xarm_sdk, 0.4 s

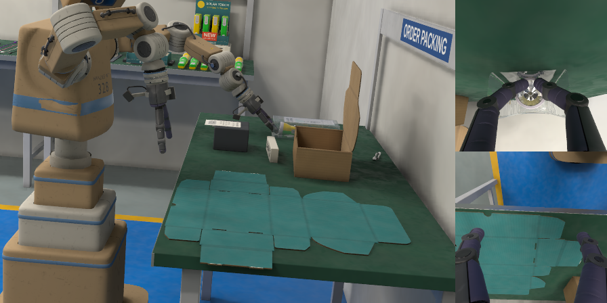R 330 -374 911, 20 0 -98, 0 100 0, 126, tips 0 -74 146, 0 74 147. L 647 346 799, 72 -2 -70, 2 100 0, 6, tips 0 12 146, 0 -11 146. Base. Camera 493 -2064 1347, 0 97 -26, 100 2 8
right.set_servo_cartesian([330.3, -373.8, 911.5, 179.9, 11.7, 179.9])
right.set_gripper_position(850)
right.move_thumb(0.0, -74.4, 146.1)
right.move_index(0.0, 73.7, 146.7)
left.set_servo_cartesian([646.6, 346.4, 799.2, -179.8, 45.9, 178.9])
left.set_gripper_position(40)
left.move_thumb(0.0, 11.6, 146.3)
left.move_index(0.0, -11.0, 146.3)
base.move(0.0, 0.0, 0.0)

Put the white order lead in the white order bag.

right.set_servo_cartesian([330.5, -373.8, 911.4, 179.9, 11.7, 179.9])
left.set_servo_cartesian([610.5, 349.3, 825.1, -180.4, 41.9, 178.5])
left.set_gripper_position(42)
left.move_index(0.0, -11.3, 146.4)
